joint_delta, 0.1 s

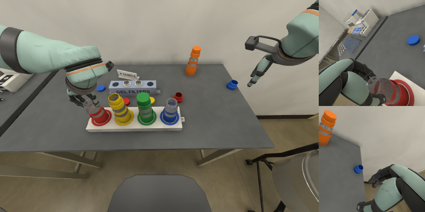R joints 142 92 -114 129 -132 106 -114, 451 -310 210, 0 0 -100, 76 -64 0, 44, tips 13 11 104, 18 67 105, 4 67 105. L joints 132 70 -113 130 -126 121 -65, 407 253 132, 0 0 -100, -17 -98 0, 35, tips 13 -15 105, 18 -62 105, 3 -62 105. Torso joints 192. Base. Head 0 43. Camera 173 0 441, 59 0 -81, 0 -100 0

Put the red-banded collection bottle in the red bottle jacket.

Rt500500500i500500500m500500500 L500500500500500500500505t500504500i500496500m500496500 B500500500
